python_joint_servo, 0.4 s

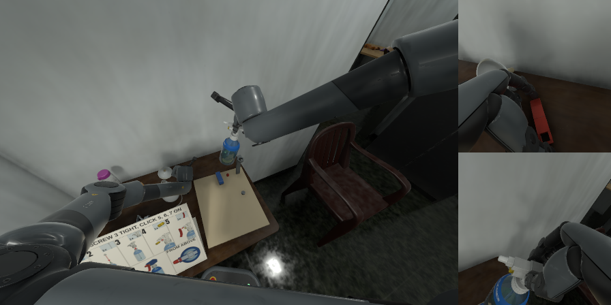R joints 123 45 -120 119 62 -53 143, 581 22 431, 14 31 -94, 90 -43 -1, 11, tips 15 34 123, 25 60 125, 6 63 125, -13 54 121. L joints 40 38 -87 57 17 -51 157, 624 329 13, 35 -14 -92, -26 -96 4, 51, tips 17 0 123, 28 -93 124, 6 -44 75, -13 -40 67. Torso joints 821. Base. Head 6 49. Camera 128 8 803, 66 7 -75, 10 -100 0
right.servo_j([2.150, 0.782, -2.098, 2.071, 1.087, -0.922, 2.503])
right.gripper.move(0.011)
right.move_thumb(0.015, 0.034, 0.123)
right.move_index(0.025, 0.060, 0.125)
right.move_middle(0.006, 0.063, 0.125)
right.move_ring(-0.013, 0.054, 0.121)
left.servo_j([0.695, 0.663, -1.520, 0.995, 0.292, -0.894, 2.744])
left.gripper.move(0.051)
left.move_thumb(0.017, 0.000, 0.123)
left.move_index(0.028, -0.093, 0.124)
left.move_middle(0.006, -0.044, 0.075)
left.move_ring(-0.013, -0.040, 0.067)
torso.move(0.821)
base.move(0.000, 0.000, 0.000)
head.move(0.100, 0.849)

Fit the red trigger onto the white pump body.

right.servo_j([2.150, 0.784, -2.098, 2.071, 1.088, -0.922, 2.503])
right.gripper.move(0.000)
right.move_thumb(0.020, 0.063, 0.110)
right.move_index(0.024, 0.042, 0.118)
right.move_middle(0.006, 0.052, 0.121)
right.move_ring(-0.013, 0.053, 0.120)
left.servo_j([0.695, 0.662, -1.519, 0.993, 0.296, -0.890, 2.741])
left.gripper.move(0.032)
left.move_thumb(0.017, -0.008, 0.123)
left.move_index(0.028, -0.084, 0.125)
left.move_middle(0.006, -0.044, 0.074)
left.move_ring(-0.013, -0.040, 0.066)
head.move(0.101, 0.848)
